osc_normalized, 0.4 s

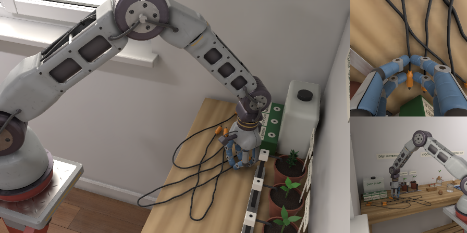R 574 -538 15, -2 2 -100, 64 77 0, 0, tips 19 -5 147, 18 11 147, -18 14 146, -18 -11 146. Base. Camera -199 -598 809, 73 25 -63, 33 -95 0

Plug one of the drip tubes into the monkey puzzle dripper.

[-0.002, 0.002, 0.001, 0.000, 0.000, 0.000, 0.99, 0.002, 0.092, -0.118, 0.000, -0.108, -0.184, 0.000, -0.123, -0.174, 0.000, 0.119, -0.179, 0.000, 0.000, 0.000]
